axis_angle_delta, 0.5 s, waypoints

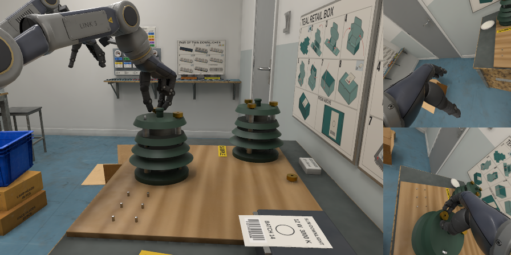R 462 -159 190, 0 -1 -100, 98 19 -1, 26, tips 15 26 124, 25 67 126, 6 67 125, -10 43 56, -22 42 51. L 435 275 288, 0 0 -100, -100 0 0, 96, tips 15 12 123, 21 -106 124, 4 -106 125, -13 -107 122, -28 -104 102. Base. Camera 67 -813 321, 60 76 -25, 79 -62 0

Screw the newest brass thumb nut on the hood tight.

right position: 0.0 -0.2 0.0; rotation: 0.01 0.01 1.00 60.5; gripper: 2.7; thumb: 0.0 0.0 0.0; index: -0.1 0.0 0.0; middle: 0.1 0.0 0.0; ring: 0.0 -0.3 0.7; little: 0.0 -0.2 0.5
left position: 0.0 -0.2 0.1; rotation: 0.84 -0.53 0.07 0.1
base: 0.0 0.0 0.0
